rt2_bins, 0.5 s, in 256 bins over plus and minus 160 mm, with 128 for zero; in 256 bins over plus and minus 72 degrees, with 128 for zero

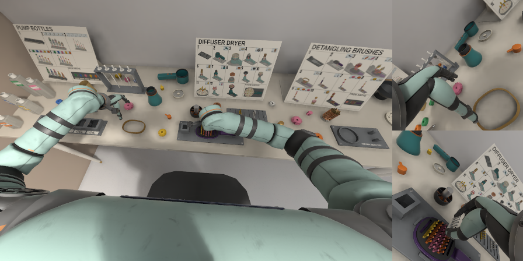R 430 -18 91, 0 0 -100, 100 -2 0, 18, tips 13 17 104, 13 59 106, 5 36 59. L 454 381 116, -2 0 -100, -100 2 2, 81, tips 13 10 103, 18 -89 104, 3 -89 105. Base. Camera 95 6 630, 46 3 -89, 7 -100 0

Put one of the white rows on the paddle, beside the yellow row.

0 116 153 112 128 128 129 245 128 128 128 128 128 128 128 128 128 128 128 128 128 128 128 0 128 128 128 128 128 128 128 128 128 128 128 128
